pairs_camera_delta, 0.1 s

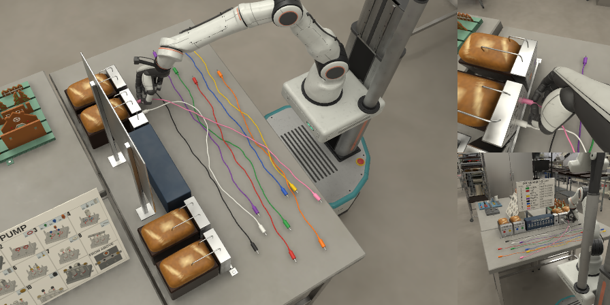R -335 -191 1884, -24 88 41, -43 -47 77, 0, tips 21 53 154, 26 79 156, 9 62 100, -14 58 88, -31 56 80. Base. Camera 1583, 4 -51 -86

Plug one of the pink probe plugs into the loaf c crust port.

position x=-3 y=+4 z=+0 rotation rx=+0.2 ry=-0.1 rz=-0.1 thumb thumb_x=+4 thumb_y=+4 thumb_z=-1 index index_x=+0 index_y=-3 index_z=-1 middle middle_x=+0 middle_y=+0 middle_z=+0 ring ring_x=+0 ring_y=-1 ring_z=+0 little little_x=+0 little_y=+0 little_z=+0 | base forward=+0 left=+0 turn_left=+0.0
